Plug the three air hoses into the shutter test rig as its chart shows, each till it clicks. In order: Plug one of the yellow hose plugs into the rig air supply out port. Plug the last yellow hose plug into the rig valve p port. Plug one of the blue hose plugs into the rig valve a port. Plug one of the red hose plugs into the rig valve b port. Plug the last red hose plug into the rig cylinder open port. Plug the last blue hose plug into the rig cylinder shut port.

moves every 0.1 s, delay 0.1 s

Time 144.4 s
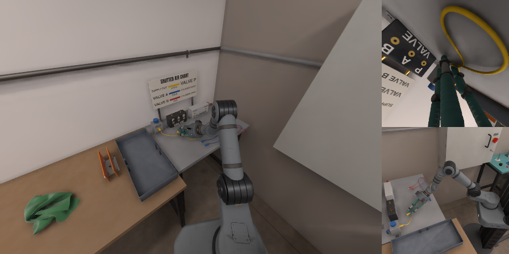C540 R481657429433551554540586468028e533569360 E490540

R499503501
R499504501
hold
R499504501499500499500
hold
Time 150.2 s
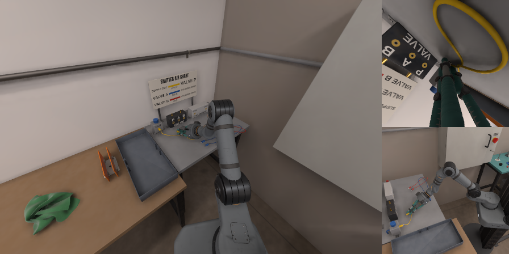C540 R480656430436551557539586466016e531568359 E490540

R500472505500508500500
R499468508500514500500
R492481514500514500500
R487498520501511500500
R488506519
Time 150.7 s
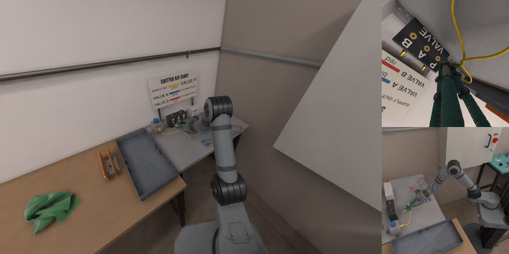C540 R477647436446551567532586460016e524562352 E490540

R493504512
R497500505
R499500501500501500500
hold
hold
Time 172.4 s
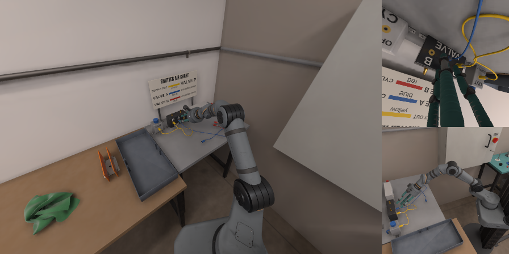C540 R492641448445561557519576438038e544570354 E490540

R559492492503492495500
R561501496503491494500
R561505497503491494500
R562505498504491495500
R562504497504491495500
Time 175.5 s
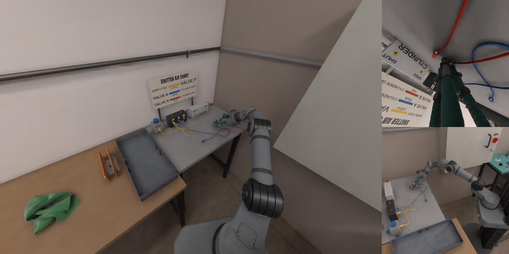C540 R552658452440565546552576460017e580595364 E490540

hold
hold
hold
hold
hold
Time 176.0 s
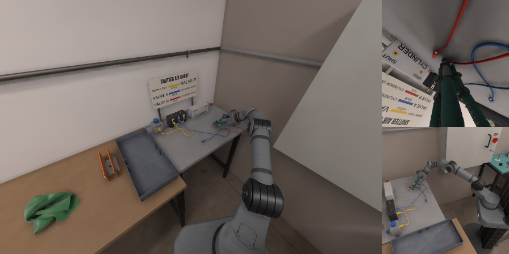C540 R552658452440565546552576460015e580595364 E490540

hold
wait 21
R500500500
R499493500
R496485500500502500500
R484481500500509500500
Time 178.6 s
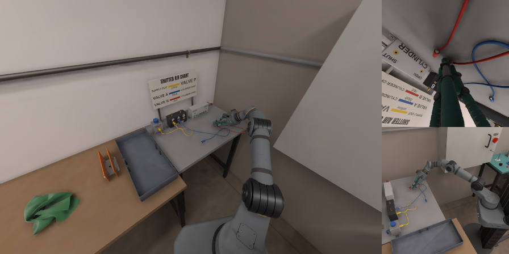C540 R550654452441565548551576459015e580592362 E490540

R471483498500516499500
R465493495500519499500
R469503495499518499500
R480513496499512500500
R489518498499505500500
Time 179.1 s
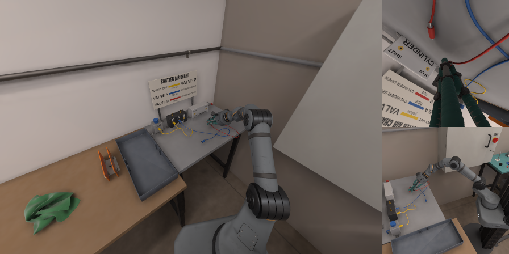C540 R536653451456566561538575447015e567576354 E490540

R496515499500501500500
R499509500500500500513
hold
hold
hold
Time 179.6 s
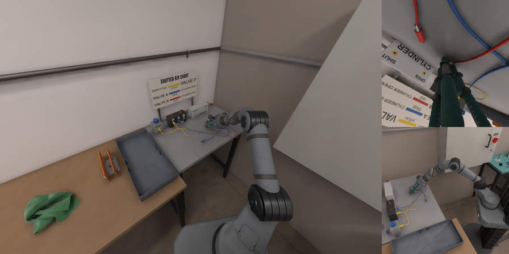C540 R535657450457566562537575446027e566578355 E490540

hold
hold
R501501500502496501500
R501500500503492503500
R502500500504489504500
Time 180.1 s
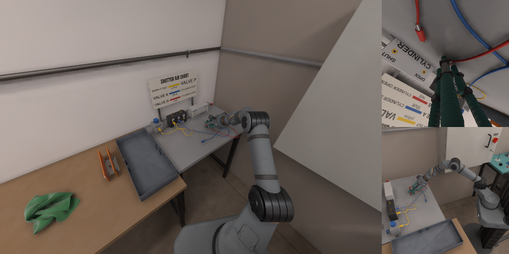C540 R535657450452563561539577450028e569580355 E490540

R503500500505487505500
R503501499506486506500
R503501499506486506500
R502501499505489505500
R500502500503493503472
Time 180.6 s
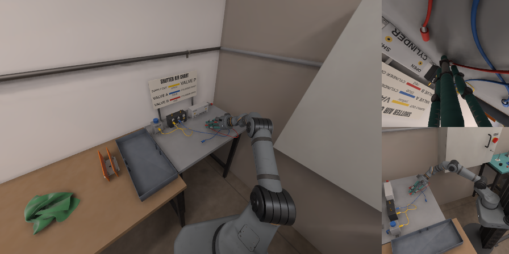C540 R537657450434553553541585467028e577592359 E490540

R499502500
R499503500500499500500
hold
R500501500
R500501500500500500500
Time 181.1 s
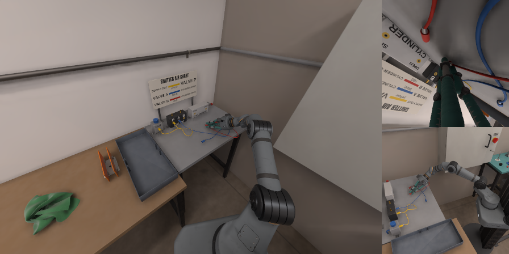C540 R536658450432551552541586469017e578594360 E490540

hold
hold
hold
hold
hold
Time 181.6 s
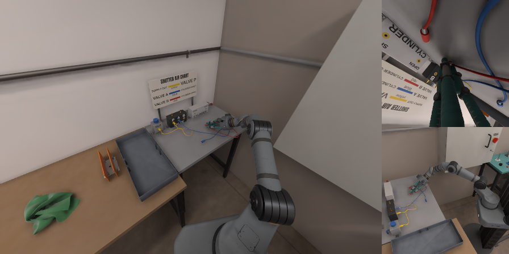C540 R537658450431551552541586470016e578594360 E490540

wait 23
R499491500
R496480500500501500500
R481467499500504500500
R465463497500508500500e476464481
R449469494500510500500e467467478
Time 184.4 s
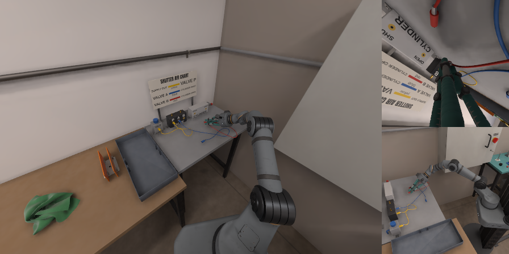C540 R529646449435551556539586467016e573584355 E490540

R443480494500511500500
R442493499500512500500
R444502505499512500500
R454512511500509499500
R468517516500505499500
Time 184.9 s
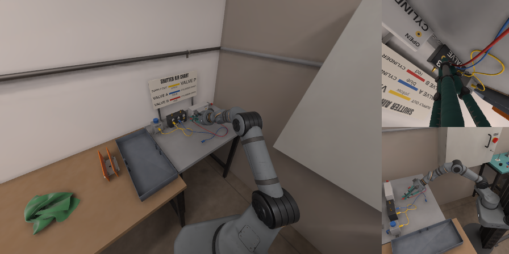C540 R500643450447552567532586459016e552578350 E490540

R483516515
R493511511
R498505505
hold
hold
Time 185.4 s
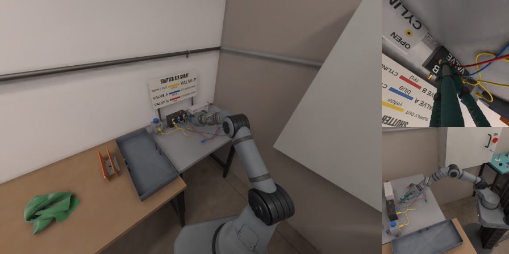C540 R495648455448552568532586459016e548583354 E490540

hold
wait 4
R499500501
R497500503
R494500506
R495500507
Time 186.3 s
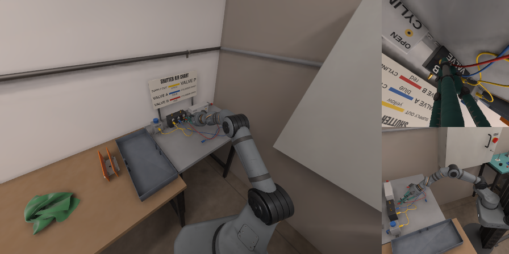C540 R494648455448552568532586459016e547583355 E490540

R495500506
R497499504
R496499504
R495500503
R493500504
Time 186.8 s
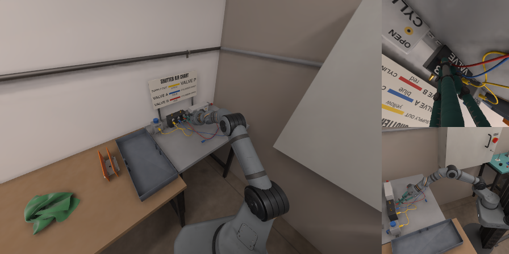C540 R492648458448552568532585459016e545584358 E490540

R491500504
R489500505501500501500
R488500505
R487499505
R486499505
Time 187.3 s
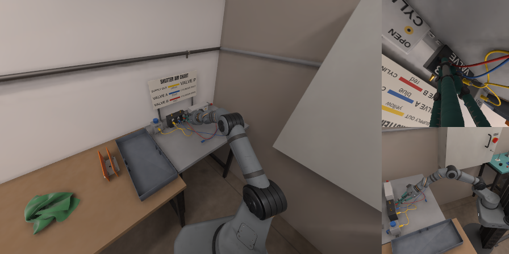C539 R491648459449552569531585458016e542584359 E490540

hold
hold
R489499502
R492499502
R496500501
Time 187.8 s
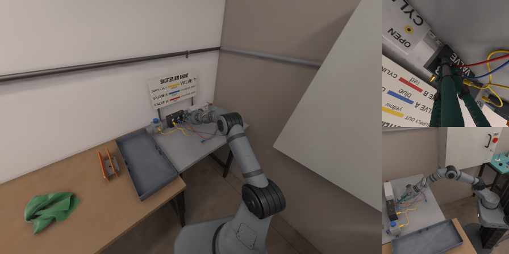C540 R490648460450552569531585458016e543584359 E490540

R499500500
R502500500
hold
R501500499
hold
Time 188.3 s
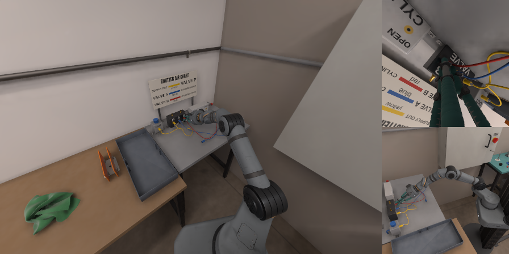C540 R491648459448551568531586459016e544585358 E490540

hold
hold
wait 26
R502500499500500500512
hold
hold
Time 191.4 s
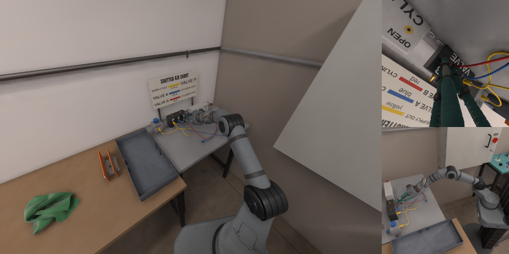C540 R491648459448551569531586460020e545585358 E490540

hold
hold
hold
R502496498
R507488494
R518482489500503500500
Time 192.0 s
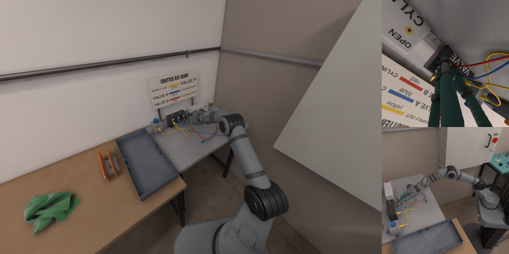C540 R492647458448551569531586459028e546583356 E490540

R533479485500510500500
R547483486500516500500
R554494490499521500500
R556504494499524500500
R555509496499525499500
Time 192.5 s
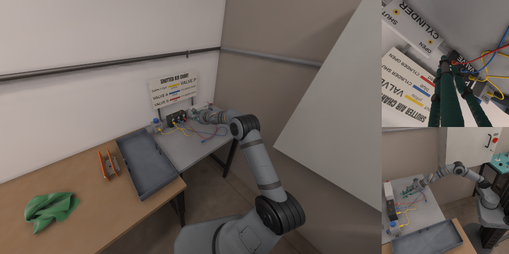C540 R517640452471551581517586452028e554580341 E490540

R556510496500526499500
R555509497500526500500
R553510499500524500500
R548509502500518500500
R537510505500511499500e506514503
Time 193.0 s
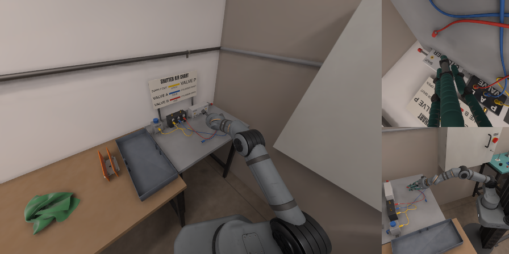C540 R543644451505552586497586449028e556589334 E490540

R524508508501506499500
R509506507
R503502504500500500500
hold
hold
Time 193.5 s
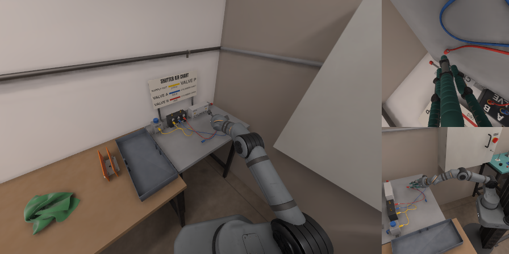C540 R552647454511551585493586449028e558593336 E490540

hold
hold
R501503505500497500500
R503505511500492500500
R506507515500488500500
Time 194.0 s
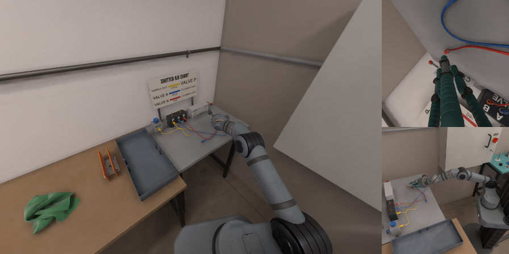C540 R552648456507551586496586449028e560593338 E490540

R506507517501486500500
R505509517501486500500
R504511516500488500500
R503513512500492500500
R501514508
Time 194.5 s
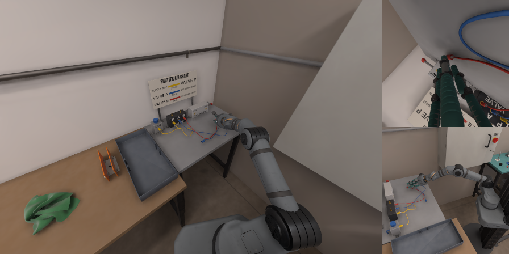C540 R555654464489551585507586449028e568593347 E490540

R500510504
R500507501500501500472
R501504500
R501503500500500500500
hold
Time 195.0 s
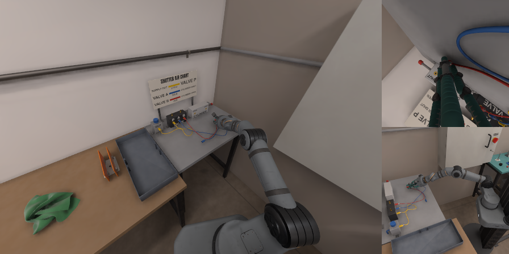C540 R555657465489551585507586450018e568597348 E490540

hold
R500501500
hold
hold
hold
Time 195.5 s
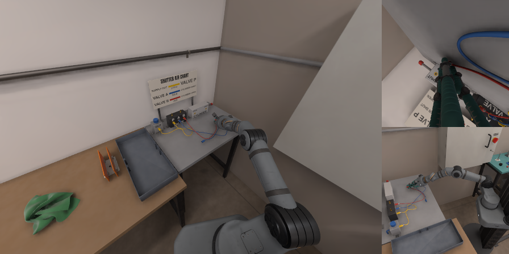C540 R555657465489551585507586450016e568597348 E490540

hold
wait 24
R499492500
R496482500500499500500
R484469499501492497500
R469464497502484493500
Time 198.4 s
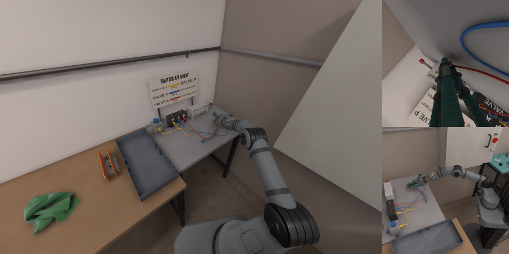C540 R554652465487550585509586450016e567591348 E490540

R455469496503478490500
R447480497504476489500
R444492503504475489500
R447502509504477490500
R459513514503483493500
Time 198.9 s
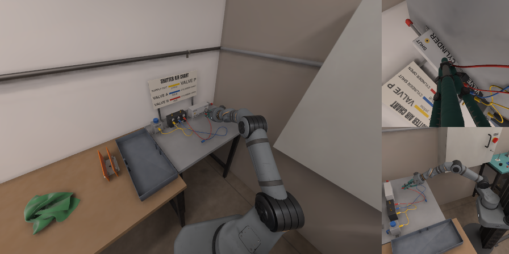C540 R528641465463550578543584467016e560582355 E490540

R473517517502491497500
R486514514501496499500
R493509509
R498504504
hold
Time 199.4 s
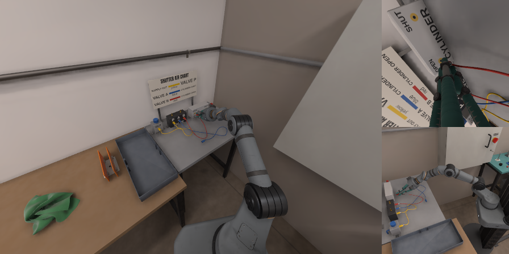C540 R517648471455551573551582474016e556589362 E490540

hold
hold
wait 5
R500500501
R498500504
R496500506
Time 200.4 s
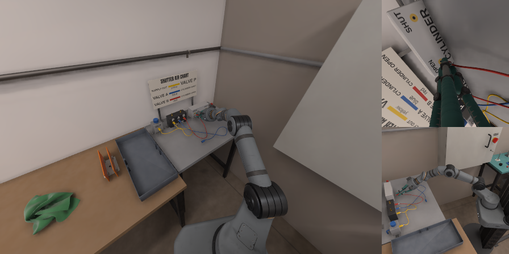C540 R517648472455551574551582474016e555590363 E490540

R494500506
R496500506
R496499505
R495499504
R494500503
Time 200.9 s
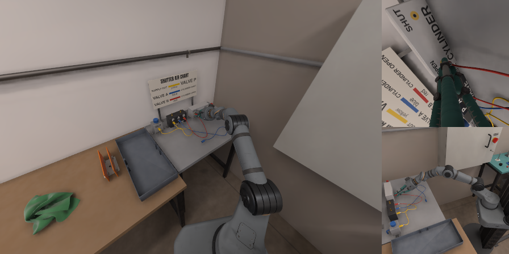C540 R515648474455551574551582474016e553590365 E490540

R492500504
R489500505
R486500505
R484500505
R482500505
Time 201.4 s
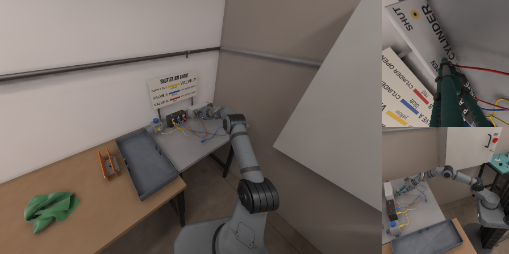C539 R513648476457552574551581473016e550590367 E490540

R482500505
R484500502
hold
hold
R489499501
R495500501
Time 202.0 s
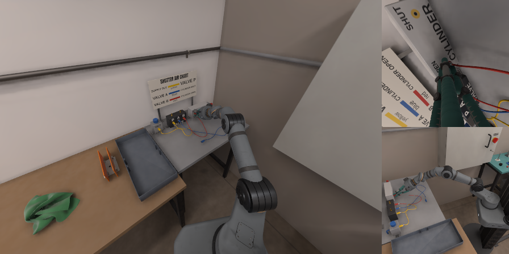C540 R512648477458552574552581473016e549590367 E490540

R499500500
R502500499
hold
hold
hold
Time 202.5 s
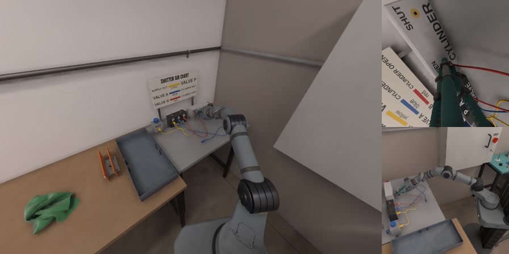C540 R513648476455551574551582474016e552591366 E490540

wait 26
R502500498500500500512
hold
hold
hold
hold
